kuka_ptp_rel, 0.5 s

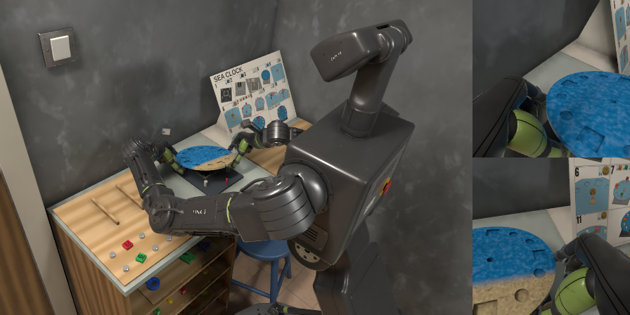R joints 15 40 -38 128 4 -83 100, 449 -173 62, 32 40 -86, 77 -64 -2, 51, tips 14 2 126, 13 92 127, 7 44 65, -10 42 58, -22 41 53. L joints 51 8 -41 51 81 -64 -11, 565 -30 46, -41 -50 -77, -78 62 1, 41, tips 15 -9 127, 14 -85 128, 6 -45 63, -10 -43 56, -22 -42 51. Torso joints 445. Base. Camera -164 679 864, 45 -65 -61, -77 -63 9

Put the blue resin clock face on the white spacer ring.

R: GRIP(63.3)
R: SET_thumb({thumb_x -0.3, thumb_y -7.8, thumb_z -1.2})
R: SET_index({index_x 0.7, index_y 10.3, index_z -2.9})
R: SET_middle({middle_x 0.0, middle_y -1.3, middle_z 10.0})
R: SET_ring({ring_x 0.3, ring_y -2.3, ring_z 7.4})
R: SET_little({little_x 0.5, little_y -2.0, little_z 7.3})
L: PTP_REL {A1 -0.13, A2 0.10, A3 0.00, A4 0.21, A5 -0.01, A6 0.01, A7 0.06}
L: GRIP(65.7)
L: SET_thumb({thumb_x -0.5, thumb_y 11.8, thumb_z -3.0})
L: SET_index({index_x 1.6, index_y -18.1, index_z -4.7})
L: SET_middle({middle_x 0.0, middle_y 1.2, middle_z 11.4})
L: SET_ring({ring_x 0.7, ring_y 2.5, ring_z 8.9})
L: SET_little({little_x -0.3, little_y 2.1, little_z 8.6})
